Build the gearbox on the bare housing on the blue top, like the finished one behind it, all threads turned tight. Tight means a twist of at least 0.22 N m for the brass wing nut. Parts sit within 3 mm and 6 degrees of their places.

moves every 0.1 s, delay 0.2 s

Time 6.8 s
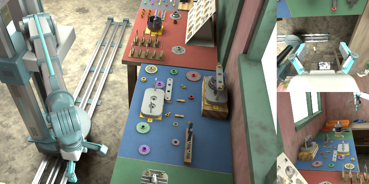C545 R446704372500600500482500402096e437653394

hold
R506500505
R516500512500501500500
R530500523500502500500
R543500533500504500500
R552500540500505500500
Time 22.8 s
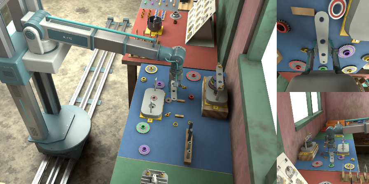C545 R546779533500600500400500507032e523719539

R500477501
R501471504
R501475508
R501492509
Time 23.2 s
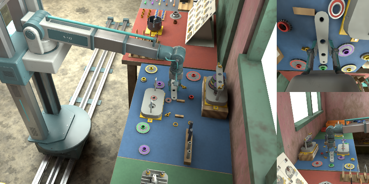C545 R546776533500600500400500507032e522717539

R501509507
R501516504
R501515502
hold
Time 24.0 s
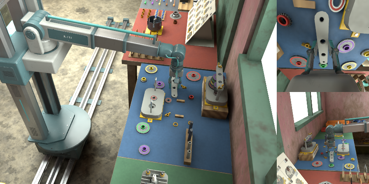C545 R547775536500600500400500507032e523716542

R500508500
R500510500
R500508500
R500505500
R500503500
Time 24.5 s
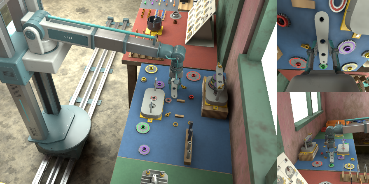C545 R547777536500600500400500507032e523718542

hold
hold
R500501500500500500510
hold
hold
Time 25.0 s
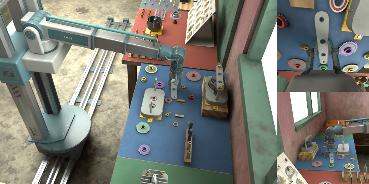C545 R547779536500600500400500507032e523719542

R500499500500499500500
R499490499500495500500
R498480497500489500500
R496473491500478500500
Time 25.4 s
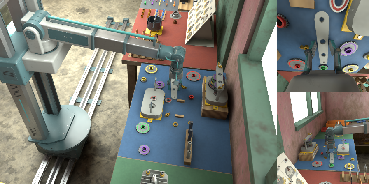C545 R547779536500600500400500507042e523719542

R494472484500466500509
R491475478500458500500
R490480476500454500500
R490485475500452500500
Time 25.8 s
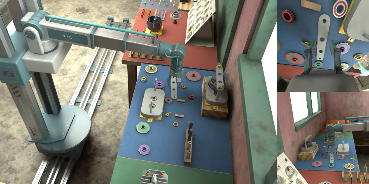C545 R546771534500600500401500486042e522713540

R490488474500452500500
R489492473500452500500
R489494472500452500500
R488499472500453500500
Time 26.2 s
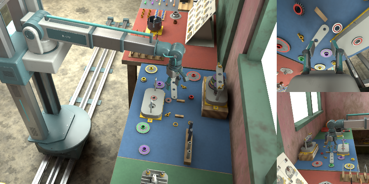C545 R543766526500600500422500438051e519708533

R489504473500456500500
R491511478500463500500
R494515485500471500500
R497515492500481500500
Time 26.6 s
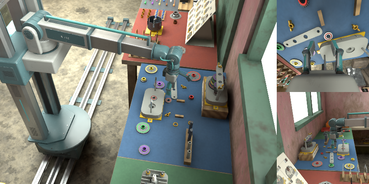C545 R539765517500600500464500407051e515707525

R499511496499488500500
R500506498
hold
R500501500
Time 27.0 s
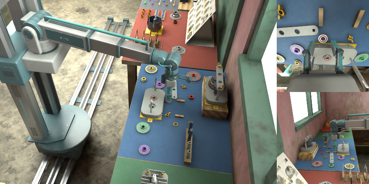C545 R537769513500600500490500400051e514711522

hold
hold
R500506501
R500512501
R500516501
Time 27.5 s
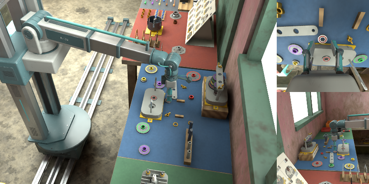C545 R537770513500600500492500400051e514712522

R500517500
R500514500
R500510500
R500506500
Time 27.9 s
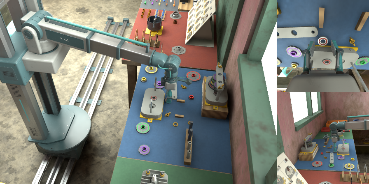C545 R537774513500600500492500400051e514715522

R500504500500500500470
hold
hold
hold
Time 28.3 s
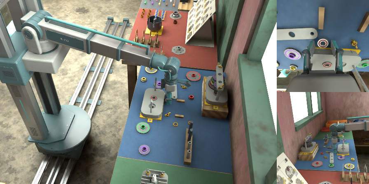C545 R537777513500600500492500400051e514718522

hold
hold
hold
R499488500500504500500
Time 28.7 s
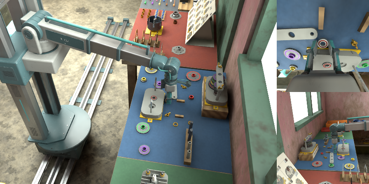C545 R537777513500600500492500400034e514718522

R498475499500510500500
R493460495500522500500
R487452490500533500500
R477459484501540500500
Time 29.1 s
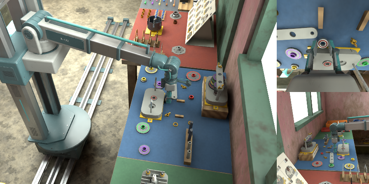C545 R537774513500600500489500401034e514715522

R469471478501543500500
R461488472500545500500
R456500469500545500500
R459509472500538500500
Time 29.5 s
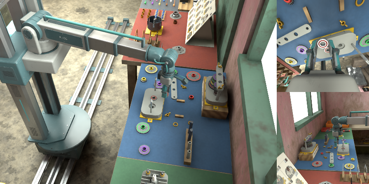C545 R531761508500600500450500413034e508704518

R467512477500529500500
R478512485500518501500
R488509491500510501500
R495505496
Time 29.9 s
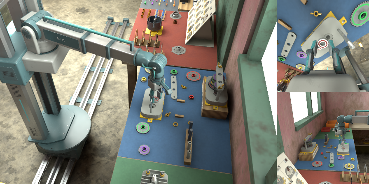C545 R517762499501600500417501444034e495705511

hold
R500501500
hold
hold
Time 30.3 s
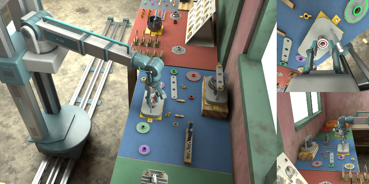C545 R514764497500600500413500451034e492707509

R500504500499500500500
R500508500498500500500
R500510500
R500510500498500500500
R500510500
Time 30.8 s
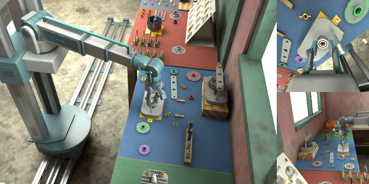C545 R514766497500600499413499451034e492708509

R500511500
R500509500
R500507500
hold
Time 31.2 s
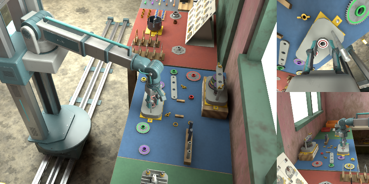C545 R514769497500600498413499451034e492711510

hold
R500502500500500500511
hold
hold
R500500500
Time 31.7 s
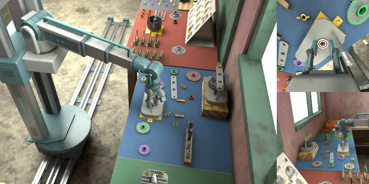C545 R514770497500600498413499451034e492712510

R500490501
R500477500
R501459499
R503445497500500500486
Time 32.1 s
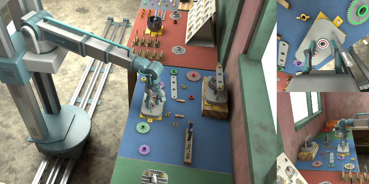C545 R514770497500600498413499451045e492712510

R507438493
R512437488
R522442479
R531450471501500500500
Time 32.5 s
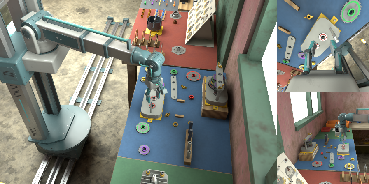C545 R515754496500600498413499451041e493698509

R540463463
R545476457
R548489454
R550497453
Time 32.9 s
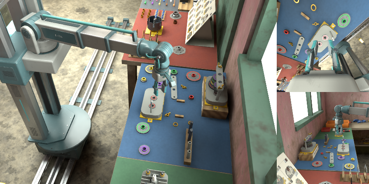C545 R524737488500600499413500451031e502683501

R550504453501500500500
R550508453
R547514455
R544518458
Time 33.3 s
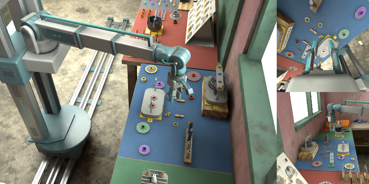C545 R539734473500600499413500451031e518681486

R534521468
R524521478
R513518488
R506512494
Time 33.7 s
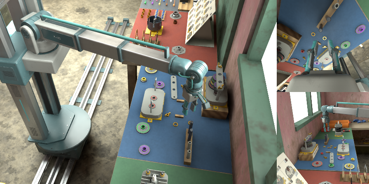C545 R554740458500600500413500451031e533685472

hold
R501503499
hold
R500501500
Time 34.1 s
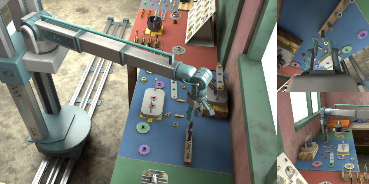C545 R557744455500600500413500451031e536689469

hold
hold
R500509500
R500517500
R500524500
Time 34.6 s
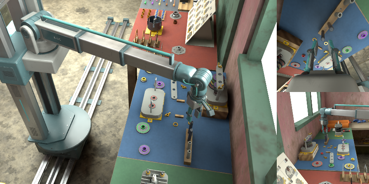C545 R557745455500600500413500451031e536690469

R500525500
R500521500
R500517500
R500512500
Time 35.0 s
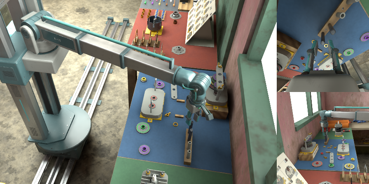C545 R557752455500600500413500451031e536695469

R500508500500500500469
R500504500
R500502500
hold
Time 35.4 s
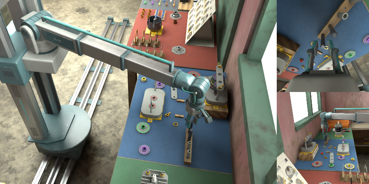C545 R557756455500600500413500451029e536700469

hold
hold
hold
R500489500
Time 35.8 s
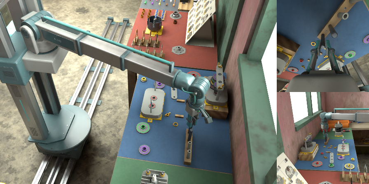C545 R557756455500600500413500451014e536700469

R499477501
R494466507
R487464517
R477469531
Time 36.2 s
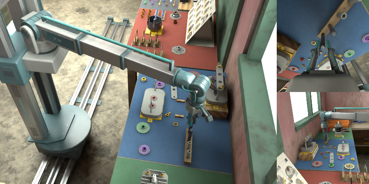C545 R557752455500600500413500451014e536698469

R468475544
R461483553
R458488557
R456492558
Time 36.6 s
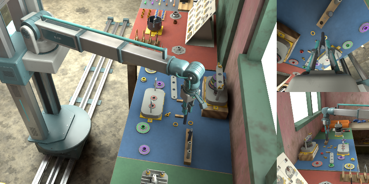C545 R550743466500600500413500451014e530688477

R456495558
R456497558
R456498558
R458501557
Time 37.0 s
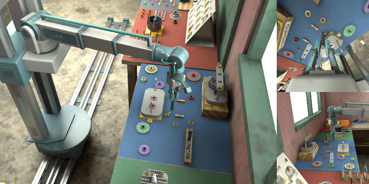C545 R536740485500600499413500451014e516686495

R459504554
R467509545
R474512534
R485512521
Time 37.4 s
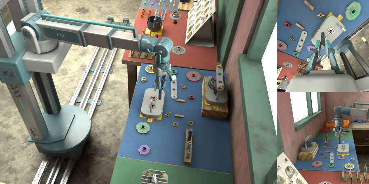C545 R522741504500600499413500451014e501686513

R492510511
R497506504
hold
R500501500
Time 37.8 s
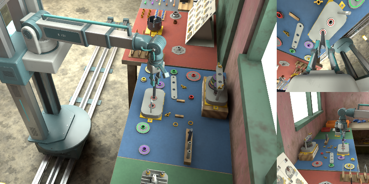C545 R517744511500600500413500451014e494690521

hold
hold
R500504500501500501500
R500508499502500501500
R500511499
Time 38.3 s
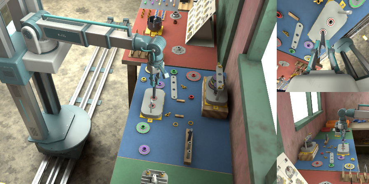C545 R517745511500600500413500451014e494690521

R500510499
R500510500
R500511500
R500513500
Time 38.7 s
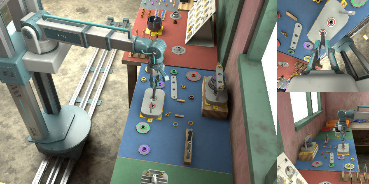C545 R517748511499600502413500451014e495693520

R500513500
R500511500
R500508500
R500505500
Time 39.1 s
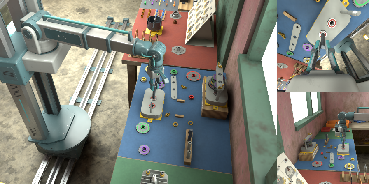C545 R517753511499600502413500451014e495696520

R500503500
R500502500
hold
hold
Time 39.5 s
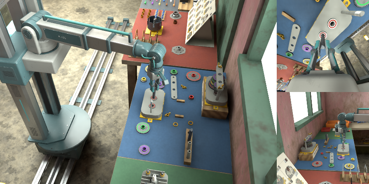C545 R517754511499600502413500451014e495698520

R500501500500500500511
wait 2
R500499500
R500489500
R501478499
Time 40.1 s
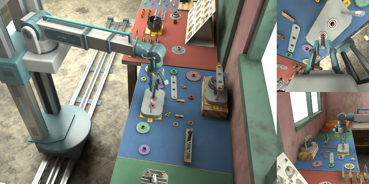C545 R517755511499600502413500451025e495699520

R505470492
R510468482
R519472467
R527477454500500500506
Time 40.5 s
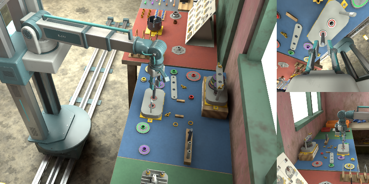C545 R518748510499600501413500451025e495694520

R533484445
R535489441
R536492440499500500500
R536493439
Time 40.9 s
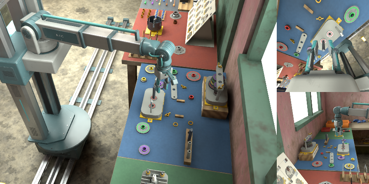C545 R526741495499600502413500451031e503687508

R536495439
R536496439
R536497439
R535499439499500499500
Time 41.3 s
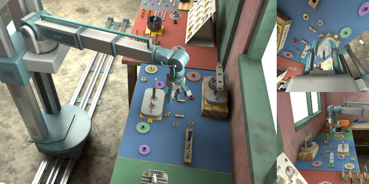C545 R538738475499600501413500451031e515684489

R534504441
R532509445
R526514456
R519517469
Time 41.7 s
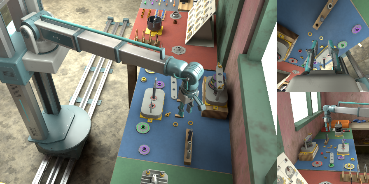C545 R549738454500600501413500451031e527684470

R510516482
R505512491
R502507497
hold
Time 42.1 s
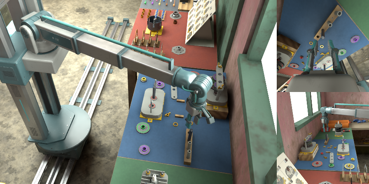C545 R555744444500600501413500451031e534688459

hold
hold
R500509500
R500517500
R500525500
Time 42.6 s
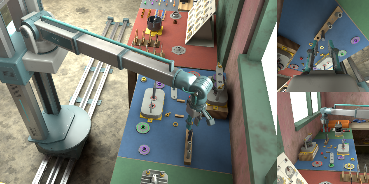C545 R555745444500600500413500451031e535690458

R499525500
R499521500
R500516500
R500512500
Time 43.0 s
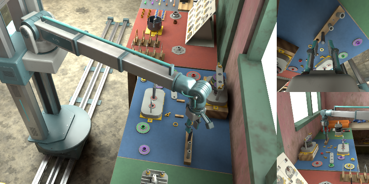C545 R555751444500600500413500451031e535695458

R500509500500500500469
hold
hold
hold
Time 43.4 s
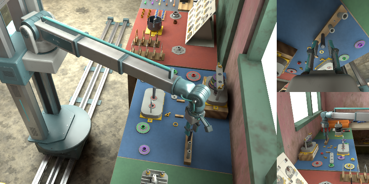C545 R555756444500600500413500451031e535700458

hold
hold
hold
R500488500
